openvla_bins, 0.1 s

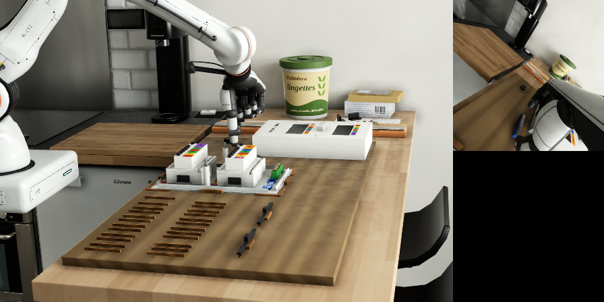R 24 -46 2011, 4 95 29, 11 -30 95, 51, tips 21 17 177, 21 116 178, 9 62 105, -14 57 94, -31 56 84. Base. Camera 544, -4 -97 -25

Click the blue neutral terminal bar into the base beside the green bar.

130 135 130 128 128 128 95 128 128 128 128 128 128 128 128 128 128 128 128 128 128 128 128 128 128
